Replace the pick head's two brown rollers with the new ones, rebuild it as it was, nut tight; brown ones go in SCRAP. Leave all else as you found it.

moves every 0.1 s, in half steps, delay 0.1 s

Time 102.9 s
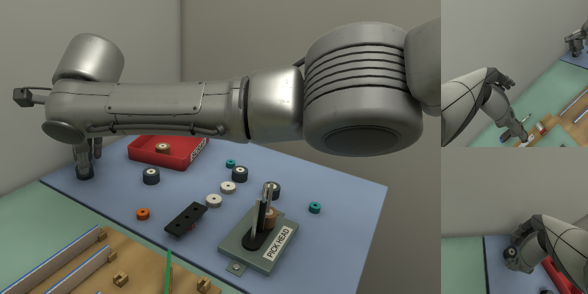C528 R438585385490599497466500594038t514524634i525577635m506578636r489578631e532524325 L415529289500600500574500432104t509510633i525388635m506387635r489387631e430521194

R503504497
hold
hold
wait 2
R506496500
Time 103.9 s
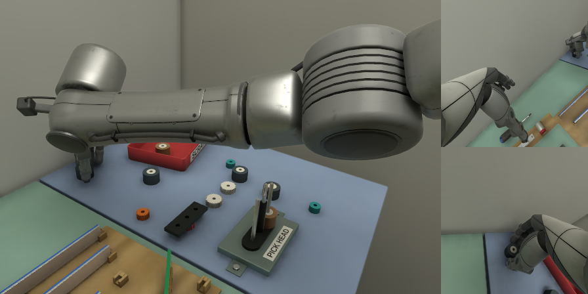C528 R438586385490599497466500594038t514524634i525577635m506578636r489578631e532525325 L415529289500600500574500432104t509510633i525388635m506387635r489387631e430521194

hold
Rt501504500i500497500m500496499r500497500
Rt501507500i500493500m500494499r500493500
Rt501505500i500490500
Rt501504500i500495500m500496500r500495500
Rt500499500i500501500m500496500r500495500
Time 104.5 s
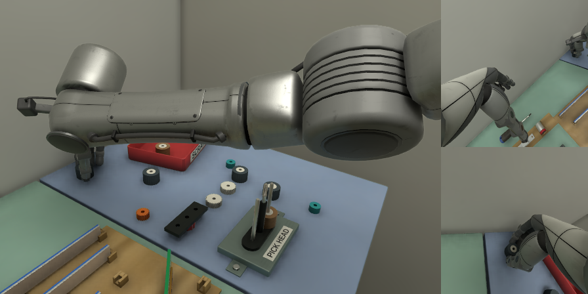C528 R438586385490599497466500594027t515528634i525571636m506572635r489571631e532524325 L415529289500600500574500432104t509510633i525388635m506387635r489387631e430521194

Rm500496501
Rt500501499i500497499m500501500r500496500
Rt501507499i499494499m500501500r500497500
Rt501507499
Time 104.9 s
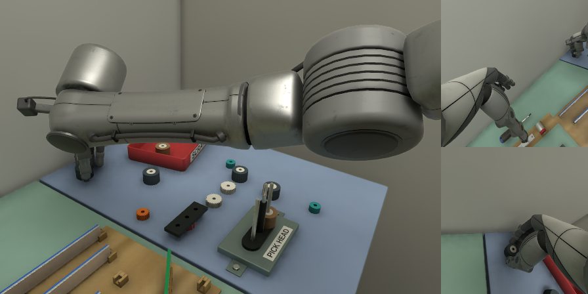C528 R438586385490599497466500594027t515528634i525570635m506571635r489566631e532524325 L415529289500600500574500432104t509510633i525388635m506387635r489387631e430521194

Rt500506499
R504490498t500504499i500496499
R504476498t500504499
R513462493500496500500t500505499e518500519
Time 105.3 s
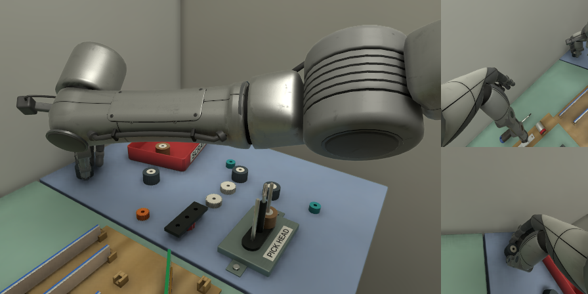C528 R438584385490599497466500594026t515529634i525571636m506571635r489565631e533525325 L415529289500600500574500432104t509510633i525388635m506387635r489387631e430521194

R529450484500488500500t500506499i499495499m500499499e549516532
R553446473500478500500t500506499
R574448462499470499500t500507499i499494499m500498500
R586454455499464499500t500508498i499493498m500498500
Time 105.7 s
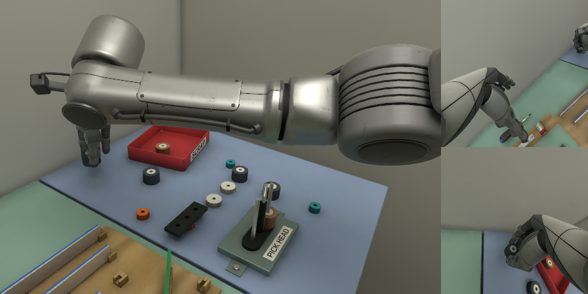C528 R448574380491600496453499588025t515529634i525571636m506571635r489565631e550532333 L415529289500600500574500432104t509510633i525388635m506387635r489387631e430521194

R590460451499462499500t500510498i499492498
R592464449497462500500t501511498m500498499e607514529
R592468449497462500500t501511497e607504529
R592470449499462499500t501512497i499491498m500497499r500499500
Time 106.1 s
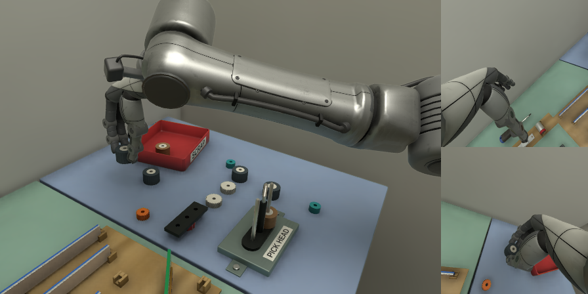C528 R467566369492599494431499572024t515530634i525570636m506570635r489565631e574536338 L415529289500600500574500432104t509510633i525388635m506387635r489387631e430521194

R593472448499462499500t501511497
R593472448497462497500t500511497
R593474448497462497500t500511497
R593474448499460499500t500511497
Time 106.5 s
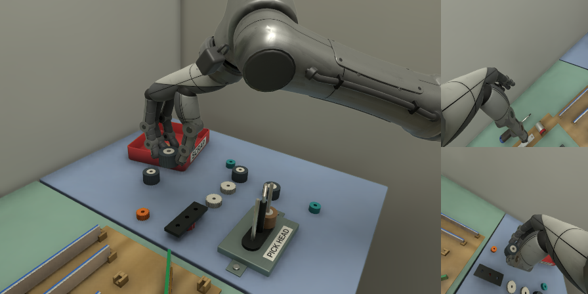C528 R487560358495600492414499550024t515530634i525570636m506570635r489564631e597535342 L415529289500600500574500432104t509510633i525388635m506387635r489387631e430521194

R593476448497460500500t500511497
R590478448497462500500t500511497m500498499
R588482451497464497500t500511497
R576494457497466497500t500511497
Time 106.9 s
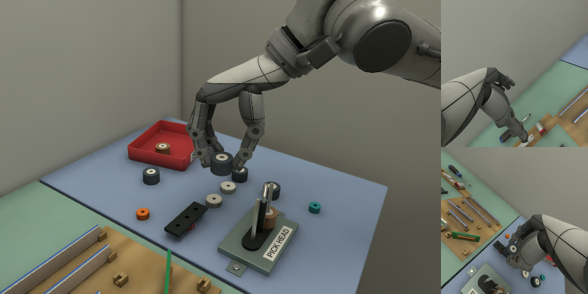C528 R506556347497600491403499524024t515530634i525570636m506570635r489564631e618527343 L415529289500600500574500432104t509510633i525388635m506387635r489387631e430521194

R557508466499472499500t500511497
R538516478497482500500t500511497
R518520490t500511498
R504516496t500511498
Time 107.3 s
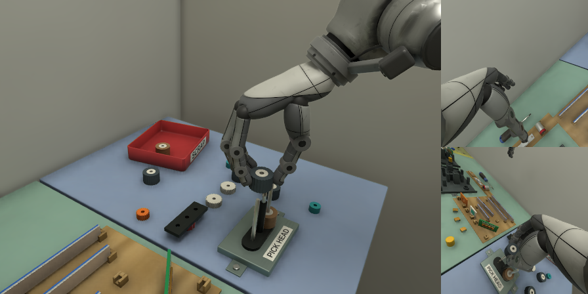C528 R515559342498599490401499510024t515530634i525570636m506570635r489564631e627524342 L415529289500600500574500432104t509510633i525388635m506387635r489387631e430521194

Rt500511497
Rt500511497
Rt500511497
Rt500511497
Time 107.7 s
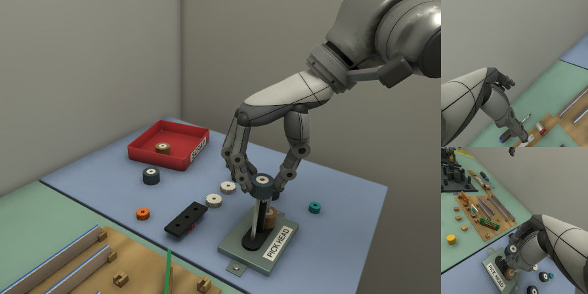C528 R515560342499599489401500511024t515530634i525570636m506570635r489564631e627524342 L415529289500600500574500432104t509510633i525388635m506387635r489387631e430521194

R501498499t500511497
Rt500511497
R499498499t500511497
Rt500511497
Rt500511498
Rt500511498
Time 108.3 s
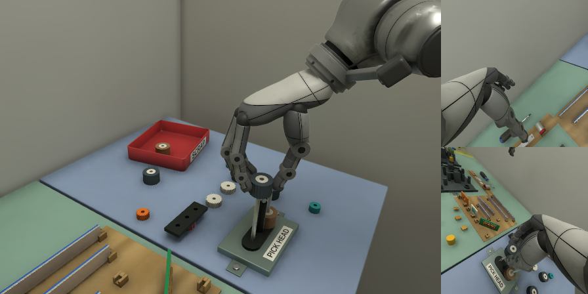C528 R514560342499599489401500511024t515530634i525570636m506570635r489564631e627524342 L415529289500600500574500432104t509510633i525388635m506387635r489387631e430521194

Rt500511498
R501500499t500511497i499491497
R499506499t500511497
R497512500t500511497
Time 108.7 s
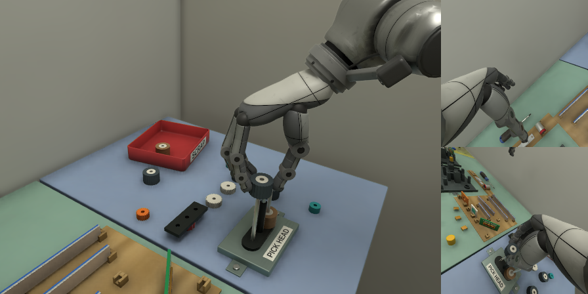C528 R514560343499599489401500511024t515530634i525570636m506570635r489564631e627524342 L415529289500600500574500432104t509510633i525388635m506387635r489387631e430521194

R499512499t500511498
R501510499t500511498
R501510499t500511498
R501510499t500512497m500498500
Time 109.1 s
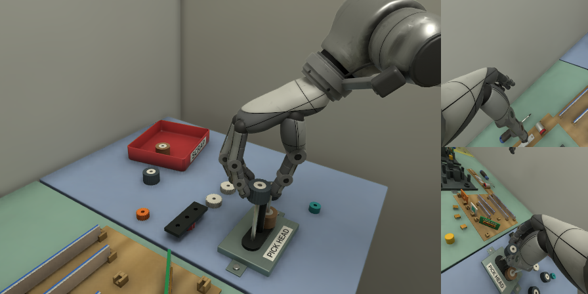C528 R514563343499599489401500511024t515530634i525570635m506570635r489564631e627526341 L415529289500600500574500432104t509510633i525388635m506387635r489387631e430521194

Rt500512497
Rt500512497
Rt500511497
R500498497t500511497
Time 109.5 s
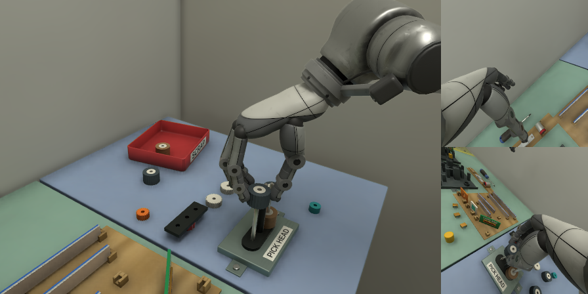C528 R514565343499599489401500511024t515530634i525570636m506570635r489564631e627526340 L415529289500600500574500432104t509510633i525388635m506387635r489387631e430521194

Rt500511497
Rt500511497
R501504499t500511497
R500514497t500511497
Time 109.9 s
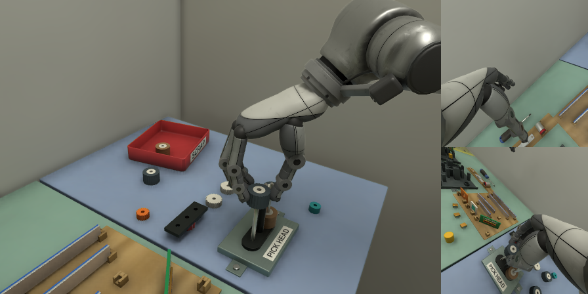C528 R514565343499599489401500511024t515530634i525570636m506570635r489564631e627526340 L415529289500600500574500432104t509510633i525388635m506387635r489387631e430521194

R500530497t500511497
R501550499t500511497
R501558499t500512497
R501552496t500511497
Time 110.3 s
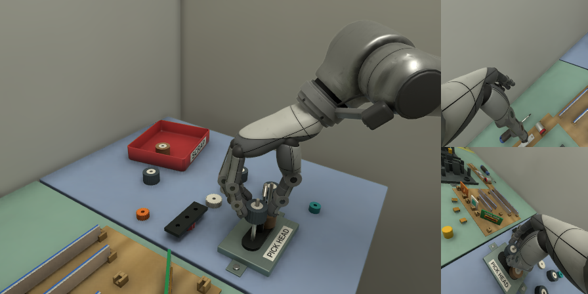C528 R514575343499599489401500510024t515530634i525569635m506570635r489564631e627530337 L415529289500600500574500432104t509510633i525388635m506387635r489387631e430521194

R500538497t500511498
R503524497t500511498
R503512497t500512497
R500504497t500512497
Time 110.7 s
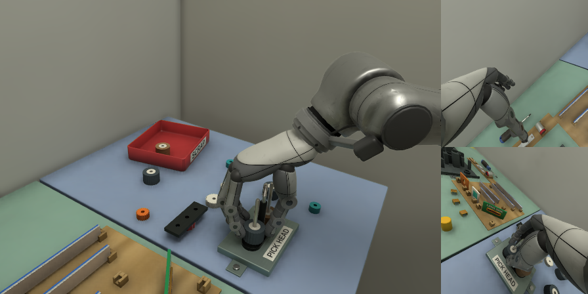C528 R514581343499599489401500511024t515530634i525570635m506570635r489564631e627533335 L415529289500600500574500432104t509510633i525388635m506387635r489387631e430521194

Rt500511497
Rt500511497
Rt500511497
Rt500511497
Rt500511497
Rt500511498
Rt500511498m500498499
Rt500511498
